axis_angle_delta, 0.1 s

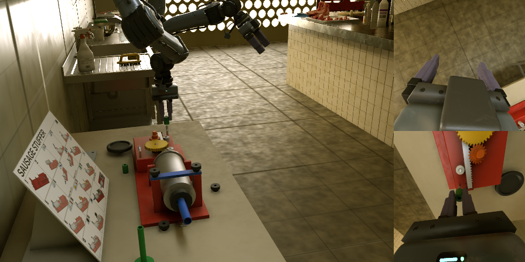R 170 -96 143, 1 -1 -100, -87 -50 0, 18. L 466 275 347, 64 6 -77, -3 -99 -10, 94. Base. Camera 750 -1401 643, -31 88 -37, 95 32 -4

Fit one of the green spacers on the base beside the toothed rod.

right position: 0.1 0.0 -0.5; gripper: 0.8
left position: 0.0 0.0 0.0
base: 0.0 0.0 0.0
